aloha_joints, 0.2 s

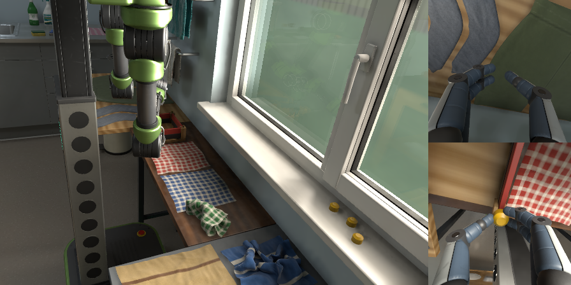R joints -69 1 112 24 -84 143, 196 187 92, 1 -4 -100, 33 -94 4, 16, tips 0 -17 144, 12 14 145, -12 18 146. L joints 75 13 111 -16 -87 -160, 178 703 172, 0 0 -100, -17 98 0, 16, tips 0 17 146, 12 -15 146, -12 -15 146. Torso joints 629. Base. Camera -176 -1207 822, 41 78 -48, 91 -41 10
[1.310, 0.229, 1.943, -0.274, -1.525, -2.788, 0.13, 0.000, 0.017, 0.146, 0.012, -0.015, 0.146, -0.012, -0.015, 0.146, -1.199, 0.021, 1.961, 0.413, -1.466, 2.495, 0.13, 0.000, -0.017, 0.144, 0.012, 0.014, 0.145, -0.012, 0.018, 0.146, 0.629, 0.000, 0.000, 0.000]

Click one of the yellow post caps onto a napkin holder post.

[1.310, 0.230, 1.942, -0.274, -1.526, -2.788, 0.12, 0.000, 0.017, 0.145, 0.012, -0.016, 0.147, -0.012, -0.016, 0.147, -1.198, 0.016, 1.944, 0.414, -1.450, 2.486, 0.02, 0.000, 0.010, 0.130, 0.012, -0.002, 0.138, -0.012, -0.012, 0.131, 0.629, 0.000, 0.000, 0.000]
